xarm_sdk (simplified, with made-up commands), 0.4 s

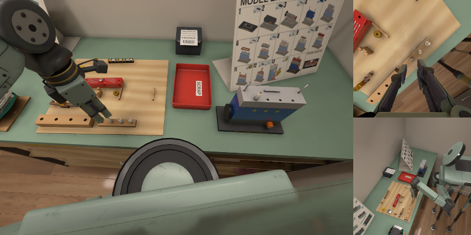R 467 187 95, 0 -1 -100, -84 -55 0, 25. Base. Head -8 61. Camera 220 -10 449, 48 -7 -88, -15 -99 0
arm.set_servo_cartesian([466.5, 187.1, 95.0, 179.7, -0.4, -56.7])
arm.set_gripper_position(175)
base.move(0.0, 0.0, 0.0)
head.move(-8.3, 61.2)

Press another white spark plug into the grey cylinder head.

arm.set_servo_cartesian([466.6, 187.1, 88.5, 179.7, -0.4, -59.7])
base.move(0.0, 0.1, 0.0)
